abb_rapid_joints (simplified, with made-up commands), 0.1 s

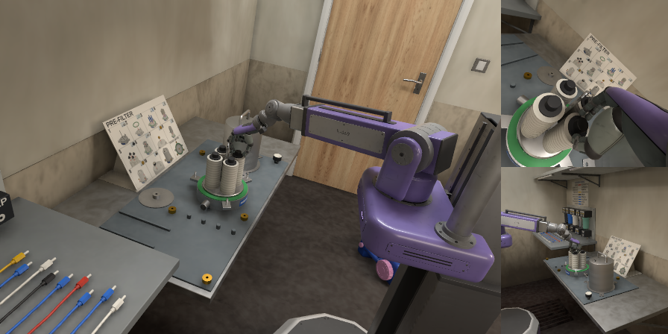R joints 37 80 42 23 -48 -41, 574 -319 917, 2 -1 -100, 99 -13 3, 35, tips 15 23 122, 23 73 123, 6 73 123, -8 31 78, -18 32 70. Torso joints 706. Base. Camera 341 907 1555, 12 -86 -49, -97 -22 14
MoveAbsJ [36.7,79.9,42.3,23.4,-47.7,-40.7], v10, fine, tool0;
g_MoveTo 34.9;
Set_thumb [14.8,22.8,121.9];
Set_index [23.3,72.7,122.9];
Set_middle [6.1,72.7,122.7];
Set_ring [-8.4,30.9,77.9];
Set_little [-17.9,32.1,69.7];
Set_torso [705.5];
Set_base [0.0,0.0,0.0];

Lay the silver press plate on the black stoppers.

MoveAbsJ [36.2,83.5,37.8,21.0,-50.8,-36.9], v200, fine, tool0;
g_MoveTo 42.6;
Set_thumb [14.8,17.9,121.9];
Set_index [23.3,76.7,122.9];
Set_middle [6.1,76.8,122.7];
Set_ring [-8.3,31.1,76.6];
Set_little [-17.7,32.3,70.3];
Set_base [0.0,0.2,0.0];
